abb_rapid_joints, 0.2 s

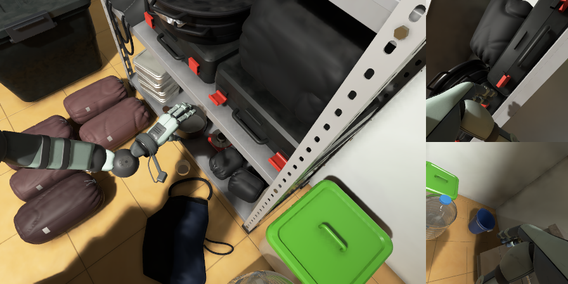R joints 155 2 59 108 53 -18 14, 452 12 236, 0 0 -100, 100 0 0, 81, tips 13 -10 103, 18 89 104, 3 90 105, -11 90 102. L joints 86 83 33 73 -35 51 -62, 417 748 -7, 42 63 -65, -36 -54 -76, 81, tips 13 10 103, 18 -89 104, 3 -90 105, -11 -90 102. Torso joints 405. Camera 517 351 650, -2 47 -88, 99 12 4
T_ROB_R: MoveAbsJ [155.3,1.8,58.8,108.1,53.2,-18.2,14.4], vmax, fine, tool0;
T_ROB_R: g_MoveTo 80.6;
T_ROB_R: Set_thumb [12.5,-10.3,103.3];
T_ROB_R: Set_index [17.8,89.0,104.3];
T_ROB_R: Set_middle [3.3,89.6,105.3];
T_ROB_R: Set_ring [-10.6,89.9,102.2];
T_ROB_L: MoveAbsJ [86.3,82.7,32.7,72.8,-35.1,50.6,-61.5], vmax, fine, tool0;
T_ROB_L: g_MoveTo 80.6;
T_ROB_L: Set_thumb [12.6,10.3,103.3];
T_ROB_L: Set_index [17.7,-89.0,104.3];
T_ROB_L: Set_middle [3.4,-89.5,105.3];
T_ROB_L: Set_ring [-10.6,-90.1,102.1];
Set_torso [404.7];

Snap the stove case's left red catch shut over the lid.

T_ROB_L: MoveAbsJ [83.1,76.6,34.3,65.4,-27.3,50.3,-51.9], vmax, fine, tool0;
